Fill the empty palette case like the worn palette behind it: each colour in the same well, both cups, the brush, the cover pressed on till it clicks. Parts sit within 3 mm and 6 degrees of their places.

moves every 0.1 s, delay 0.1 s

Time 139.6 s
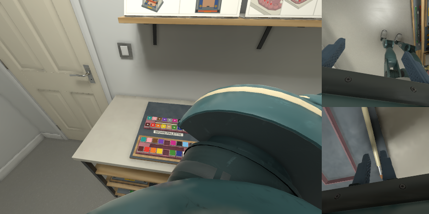C541 R615637334500600500597500477020e607522290 L384562208501600500562500579110e414501140 E448541

R499516500
R500512500500500500480
R500507500
R500502500
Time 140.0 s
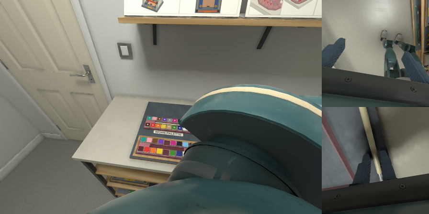C541 R615644334500600500597500477015e607527293 L384562209501600500562500579110e414501140 E448541

hold
hold
hold
R500496500
R499485500
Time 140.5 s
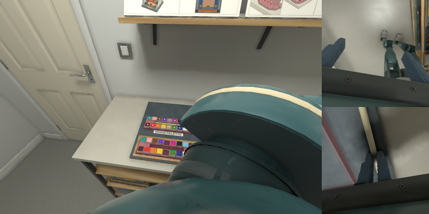C541 R615644334500600500597500477009e607527293 L384562209501600500562500579110e414501140 E448541

R494477499500498500500
R484476499500495500500e497480492
R470481499500490500500
R456488499500485500500
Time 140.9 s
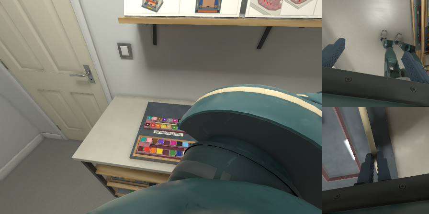C541 R611635334500600500598500482009e606521291 L384562209501600500562500579110e414501140 E448541

R446495499500480500500e490484519
R441499499500476501500e490490523
R441500499500473501500e491496524
R441500498500472500500e493501523
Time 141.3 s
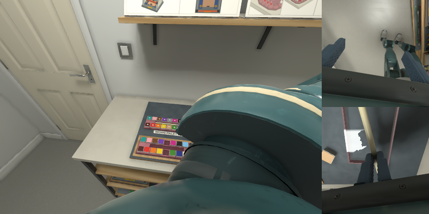C541 R588633334500600500599500513009e603514298 L384562209501600500562500579110e414501140 E448541

R442501499500472500500e494508523
R442502499499472500500e494514526
R442504499499472501500
R442508499500472501500
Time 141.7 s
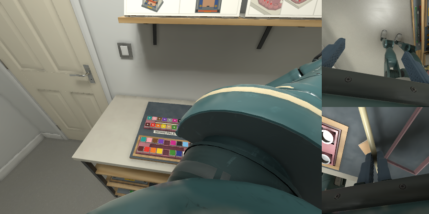C541 R564633334500600500586500552009e600516308 L384562209501600500562500579110e414501140 E448541

R443509499500472501500
R442505499500472500500
R442501498500472500500
R442500498501472500500
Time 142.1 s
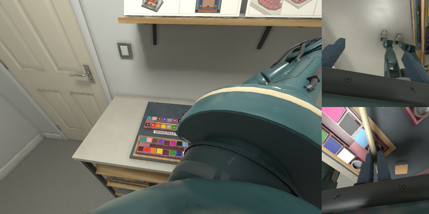C541 R540636333500600500558500582009e593527323 L384562209501600500562500579110e414501140 E448541

R444500499501473501500
R448500499500477501500
R455501499500481500500
R467505499500485500500
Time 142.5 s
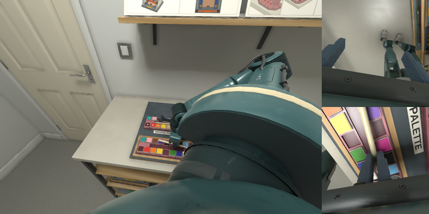C541 R517636333500600500525500597009e582540337 L384562209501600500562500579110e414501140 E448541

R479507500500490500500
R491505500
hold
R500500500
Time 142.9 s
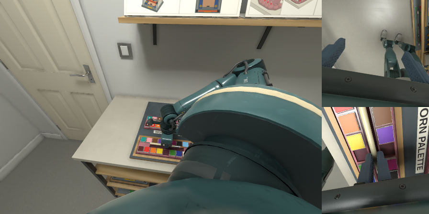C541 R509638333500600500513500599009e574547342 L384562208501600500562500579110e414501140 E448541

hold
R500501500
R500505499500500499500
R500508498
R500508499
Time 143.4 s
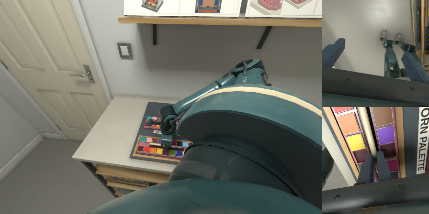C541 R509640333501600500513500599009e573547343 L384562209501600500562500579110e414501140 E448541

R500506500
R500504500
R500503500
hold
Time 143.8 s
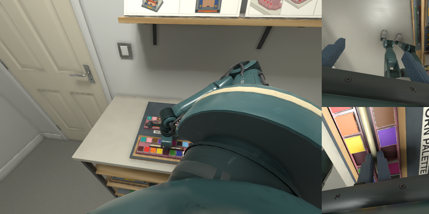C541 R509642333501600500513500599009e572548343 L384562209501600500562500579110e414501140 E448541

hold
hold
R500500500500500500510
R500500500500500500508
hold
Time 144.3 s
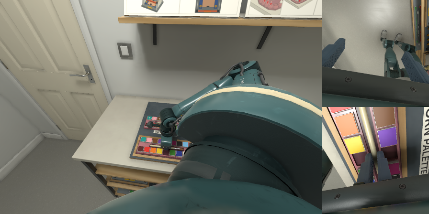C541 R509642333501600500513500599015e572549343 L384562209501600500562500579110e414501140 E448541

hold
R500497500
R501490500
R506485500500501500519
R516486500500505500500
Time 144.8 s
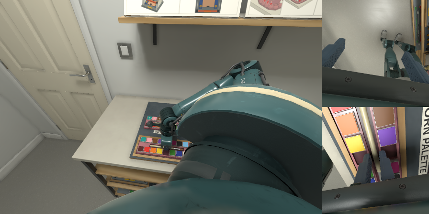C541 R510640333501600500513500599017e573548343 L384562208501600500562500579110e414501140 E448541

R528490501500510500500
R541495501500514500500
R550499501500516500500e532471472
R554501501500517500500e531471468
